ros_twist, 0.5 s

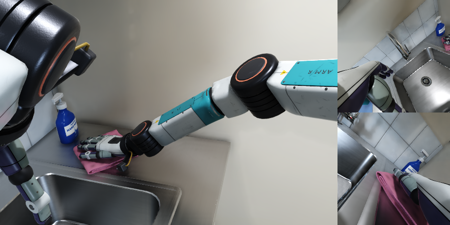R 683 -476 881, 34 -8 -94, 92 -20 35, 26, tips 55 104 75, 27 140 92, 4 150 97, -18 143 92, -40 120 81. L 528 -53 1203, 0 0 -100, -100 0 0, 93, tips 15 10 122, 21 -103 119, 4 -105 123, -13 -106 119, -28 -102 98. Camera 264 107 1438, 29 -83 -49, -95 -30 -5

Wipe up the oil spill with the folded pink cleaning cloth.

right_twist: {linear: {x: -0.103, y: -0.007, z: -0.003}, angular: {x: 0.01, y: 0.00, z: 0.05}}
right_gripper: {position: 0.012}
right_thumb: {thumb_x: 0.000, thumb_y: 0.000, thumb_z: 0.000}
right_index: {index_x: 0.001, index_y: -0.001, index_z: 0.001}
right_middle: {middle_x: 0.002, middle_y: 0.001, middle_z: 0.000}
right_ring: {ring_x: 0.000, ring_y: 0.000, ring_z: 0.000}
right_little: {little_x: 0.000, little_y: 0.000, little_z: 0.000}
left_twist: {linear: {x: 0.000, y: 0.000, z: 0.000}, angular: {x: 0.00, y: 0.00, z: 0.00}}
left_gripper: {position: 0.093}
left_thumb: {thumb_x: 0.000, thumb_y: 0.000, thumb_z: 0.000}
left_index: {index_x: 0.000, index_y: 0.000, index_z: 0.000}
left_middle: {middle_x: 0.000, middle_y: 0.000, middle_z: 0.000}
left_ring: {ring_x: 0.000, ring_y: 0.000, ring_z: 0.000}
left_little: {little_x: 0.000, little_y: 0.000, little_z: 0.000}
